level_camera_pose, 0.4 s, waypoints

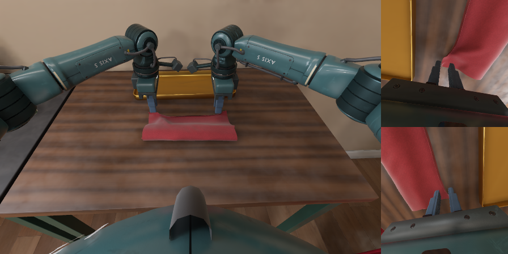R 89 396 446, 0 100 0, -2 1 100, 20. L -121 394 448, -1 100 0, 4 0 -100, 20. Base. Head 0 48. Camera 436, 0 74 67, 100 0 0
R522599361500600500498501600020 L470599362499600500504500400020 B500500500 E500500

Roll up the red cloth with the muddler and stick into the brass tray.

R523597360500600500498500600034 L469596361499600500504500400034
